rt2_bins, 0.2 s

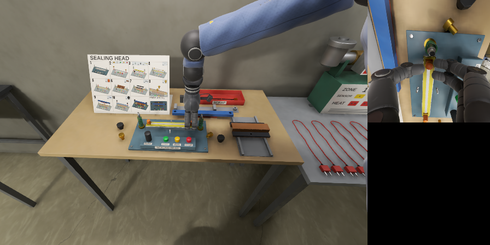R 681 -81 48, 0 0 -100, -99 12 0, 16, tips 0 -20 158, 15 19 160, -15 18 160. Base. Head -4 43. Camera 139 -10 572, 72 -5 -69, -7 -100 0

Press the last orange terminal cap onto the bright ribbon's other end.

0 127 128 134 128 128 128 228 128 128 128 128 128 128 128 129 128 128 128 128 128 128
